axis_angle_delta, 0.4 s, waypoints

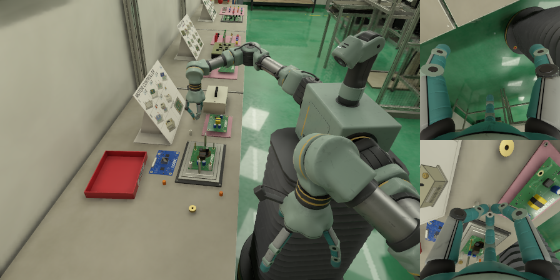R 482 -466 91, 0 1 -100, -98 19 0, 7, tips 0 -11 146, 10 5 146, -11 6 146. L 299 396 311, 0 0 -100, 0 -100 0, 142, tips 0 82 147, 71 -41 147, -71 -41 147. Base. Camera 504 694 823, -7 -79 -61, -100 7 1

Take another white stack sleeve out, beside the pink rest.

right position: 1.5 -3.6 -6.3; rotation: -0.81 -0.58 0.07 0.5; gripper: 0.0; thumb: 0.0 1.3 -0.7; index: -1.7 -0.7 -1.0; middle: 1.6 -1.0 -1.0
left position: 0.0 0.0 0.0; rotation: -0.26 0.97 0.05 0.1
base: 0.0 0.0 0.0
